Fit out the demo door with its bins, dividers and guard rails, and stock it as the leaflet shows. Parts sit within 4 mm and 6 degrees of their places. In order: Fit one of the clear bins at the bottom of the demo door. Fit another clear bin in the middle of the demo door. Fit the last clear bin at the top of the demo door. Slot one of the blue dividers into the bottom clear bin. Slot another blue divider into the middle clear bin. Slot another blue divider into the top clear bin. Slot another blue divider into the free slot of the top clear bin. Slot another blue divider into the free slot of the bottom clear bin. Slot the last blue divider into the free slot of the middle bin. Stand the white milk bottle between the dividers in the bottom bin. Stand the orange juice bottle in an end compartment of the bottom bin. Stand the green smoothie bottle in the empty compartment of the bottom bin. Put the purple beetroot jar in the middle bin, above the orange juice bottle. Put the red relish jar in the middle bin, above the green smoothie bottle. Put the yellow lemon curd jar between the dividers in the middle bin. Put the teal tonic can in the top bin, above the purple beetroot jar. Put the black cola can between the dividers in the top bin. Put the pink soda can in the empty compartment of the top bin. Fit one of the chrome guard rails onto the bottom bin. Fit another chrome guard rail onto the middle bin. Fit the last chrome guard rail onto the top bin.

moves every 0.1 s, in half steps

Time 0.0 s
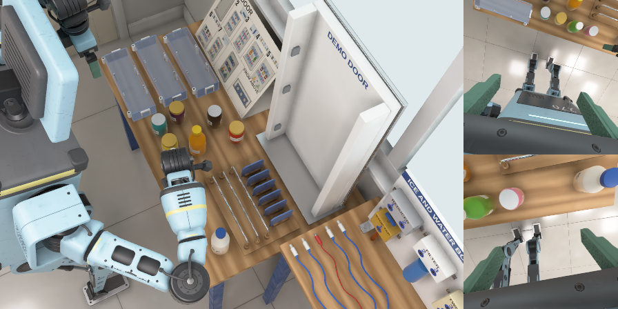C564 R474873394500600500551500414110e484828319 L417790453499600500551500414110e372758512

hold
hold
L501502496497498500500
L500504490493496502500
L500506484488496503500
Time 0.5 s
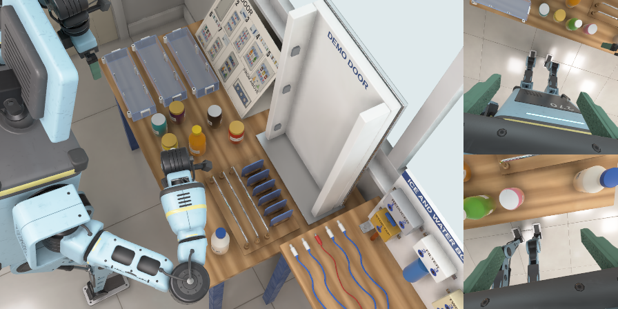C564 R474873394500600500551500414110e484828319 L417790452499600497552498415110e372759512

L500506477483494505500
L500506472481490505500
L499506466475486506500
L499504459470484509500
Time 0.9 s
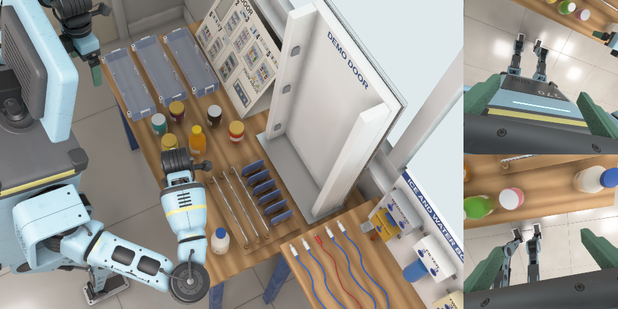C564 R474873394500600501551500414110e484828319 L417792446496598482559488420110e374761514

L498500455466482514500
L499496450462480516500
L500490449458476521500
L499482446456472526500
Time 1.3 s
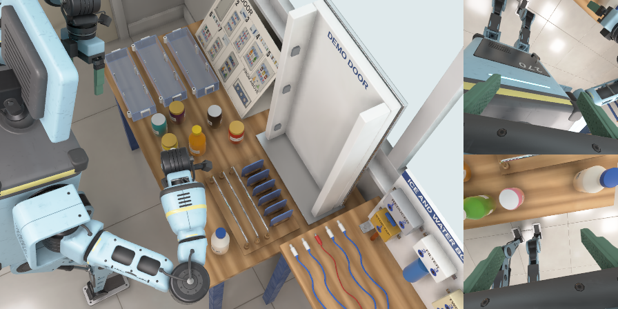C564 R474873394500600500551500414110e484828319 L416790434488586450575475439110e376766517

L502474446454470530500
L505464448451468536500
L510454452449466541500e515544522
L518448461449464549500
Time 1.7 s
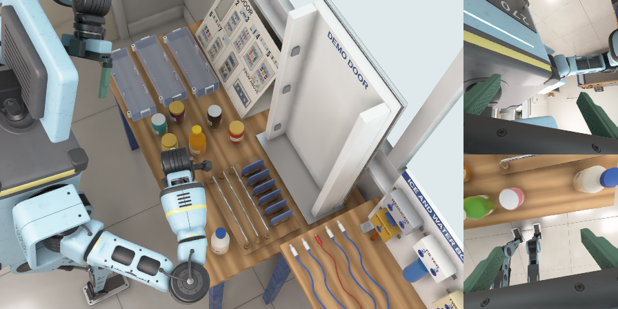C564 R474873394500600500551500414110e484828319 L418781422484556419594484470110e379774522

L526440470447462555500
L536434480446462562500
L546432493444464568500
L559434509444464573500
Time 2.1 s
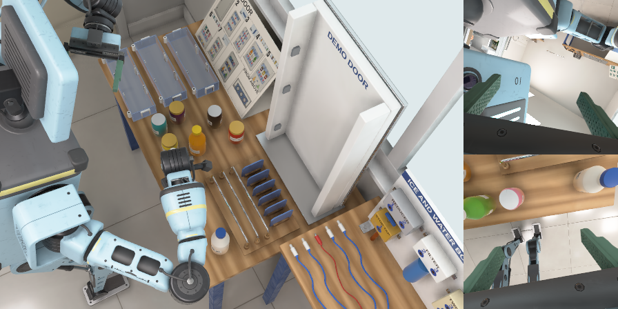C564 R474873394500600501551500414110e484828319 L426769419491518402598520495110e381784526

L571442526444466581500e504556521
L583452540441468584500e504562521
L593466553440470588500e502564520
L602482565441472591500
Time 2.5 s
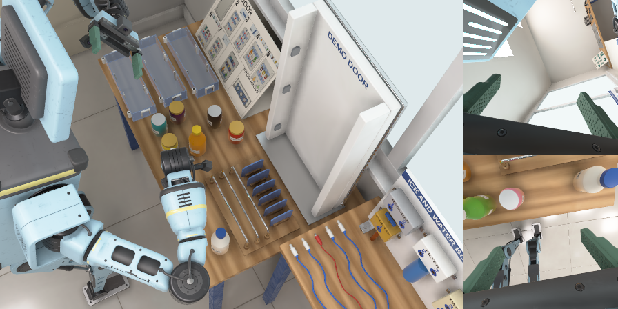C564 R474873394500600500551500414110e484828319 L447758429523474406559580493110e381796530

L606502576442474589500
L606516582440474588500
L605532586443472585500
L601542588447470580500
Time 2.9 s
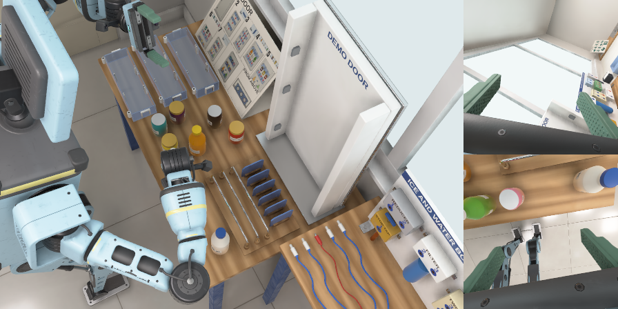C564 R474873394500600500551500414110e484828319 L467762445558465426510593464110e380806533

L594550590449470574500
L584558587451470566500e506526499
L574564587452468564500e506522499
L561570584453468562500e504518498
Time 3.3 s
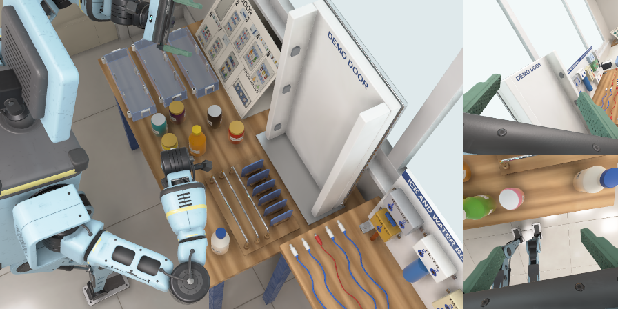C564 R474873394500600500551500414110e484828319 L488777466589485457475563427110e381812533

L548580581454468561500
L535584579455466556500
L524592573458466556500
L510590564461468553500
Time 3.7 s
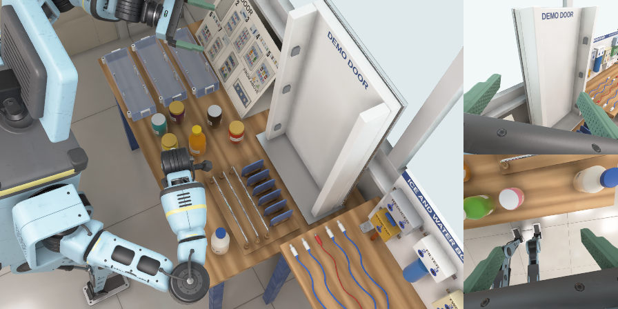C564 R474873394500600500551500414110e484828319 L494796483597517481477523405110e382816533

L499590556460468550500
L490588551464468548500e504516498
L482582545468470546500e508516496
L476578537470472545500
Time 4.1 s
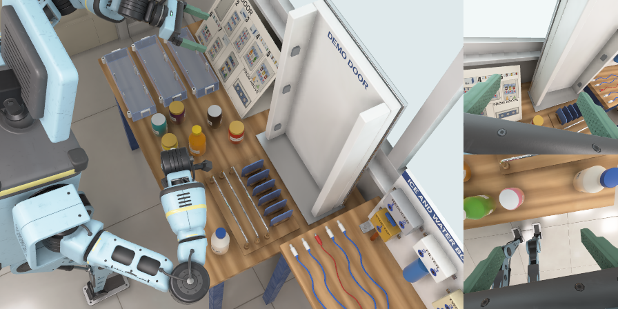C564 R474873394500600500551500414110e484828319 L491815493588548494498492400110e382819533

L472574532472472542500
L468566528476474537500e501510498
L464560523480476535500e502514497
L465550518482478532500e504510498
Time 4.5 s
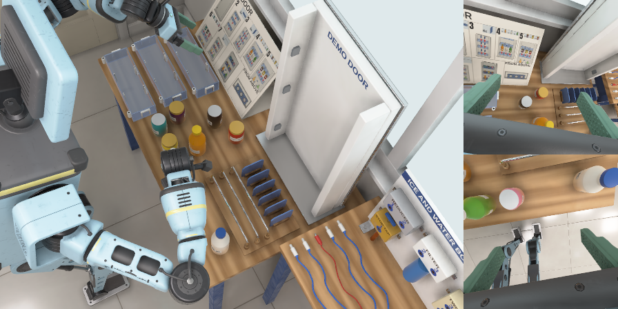C564 R474873394500600501551500414110e484828319 L484829499571570500522477405110e382821532

L468544515485480529500e504506498
L470540512487482526500e501506498
L473530509490484523500e501504498
L474528507492486519500e501506498
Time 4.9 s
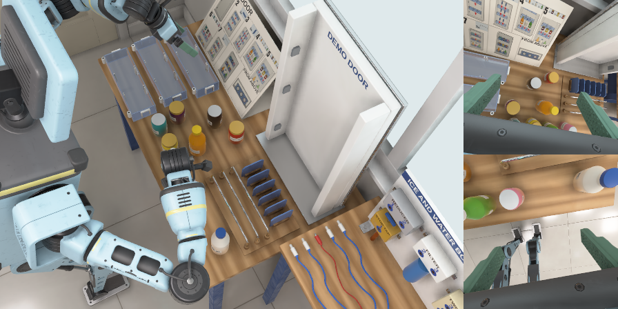C564 R474873394500600500551500414110e484828319 L477837502557582501539474412110e383823532

L477522507495488516500e501506498
L483514505496492512500
L488510503497494508500
L493506502499498504500
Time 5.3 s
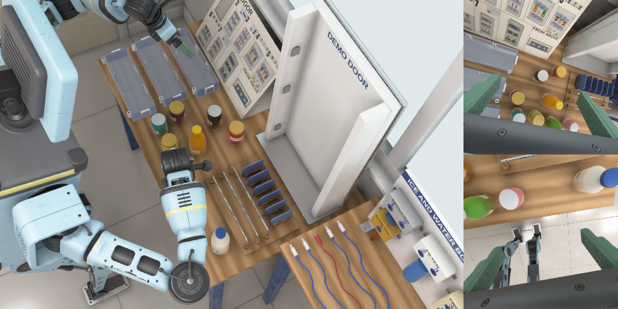C564 R474873394500600500551500414110e484828319 L474840503550587502546475415110e383824532

L497502500500500503500
L500500500
hold
hold
B501499499
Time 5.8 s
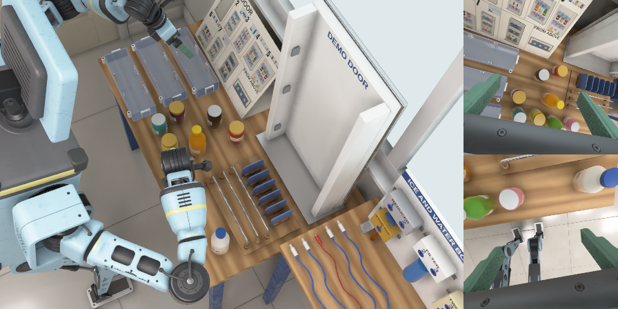C564 R474873394500600500551500414110e484828319 L474840503549587502547476415110e383824532

B503496496
B506490491
B509485485
B512480480
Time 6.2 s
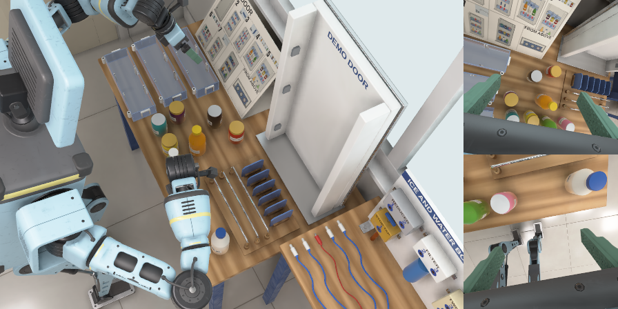C564 R477873389500600500549500413110e486828314 L480840498549587501544476414110e390824529

B514475477
B516471473
B518469470
B520466468
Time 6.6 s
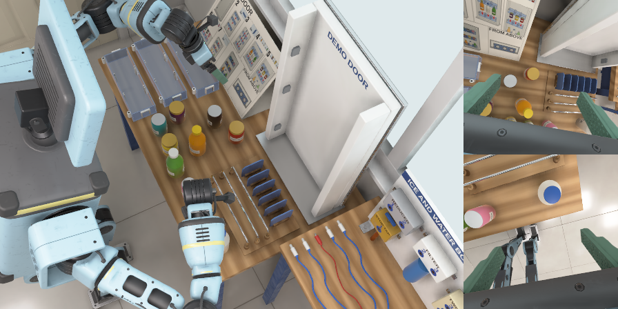C564 R490873370500600500540500409110e490828297 L503840478549587496536476410110e413824520

B520465466
B520464465
B521464465
B520465467
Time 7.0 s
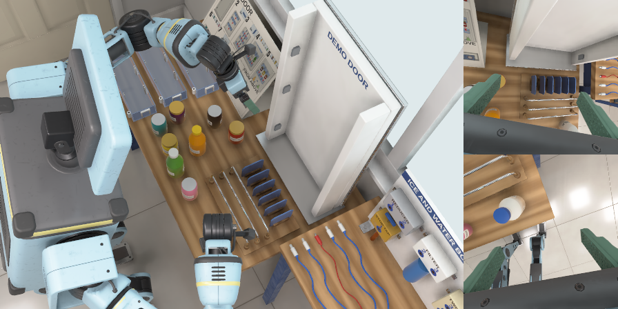C564 R501873350500600500532500405110e495828275 L524840456548587492527476407110e442824504

B519466468
B518469470
B516472473
B514476477
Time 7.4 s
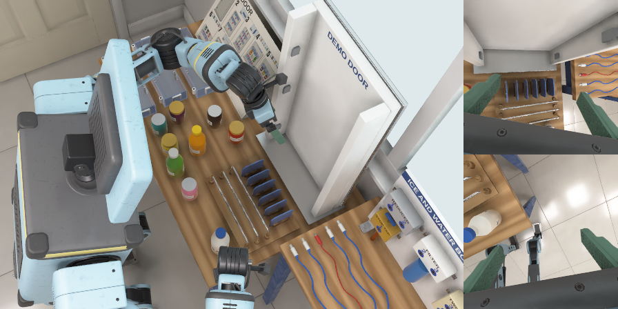C564 R511873327500600501522500402110e496828255 L544840430547587487518476405110e465823489

B511481481
B509486486
B506491491
B503496496
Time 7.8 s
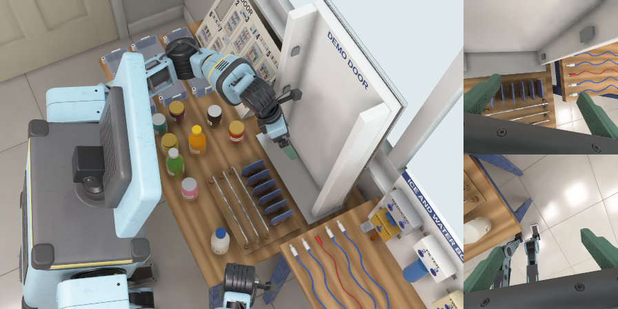C564 R514873319500600501518501402110e497828246 L551840421547587485514476404110e476823480

hold
hold
hold
hold
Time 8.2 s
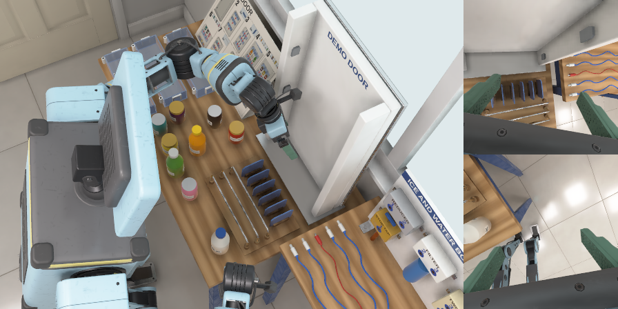C564 R513873319500600500518500402110e497828245 L551840421547587485514476404110e476823480

hold
hold
hold
R506488505508500499500 L482512519503506502460
R514476511517500501500 L462526539505512504460
